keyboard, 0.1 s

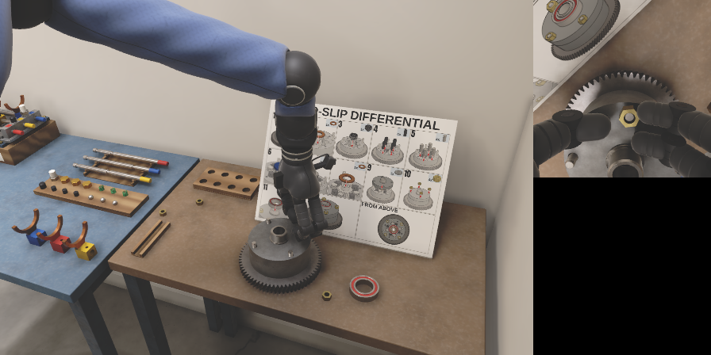R 34 644 734, 0 100 1, 40 0 -92, 20, tips 0 -22 158, 15 22 161, -15 20 160. Base. Camera 1524, -3 57 82, 100 6 0

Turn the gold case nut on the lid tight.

> d5 r1 s3 x2 middle 0 3 2
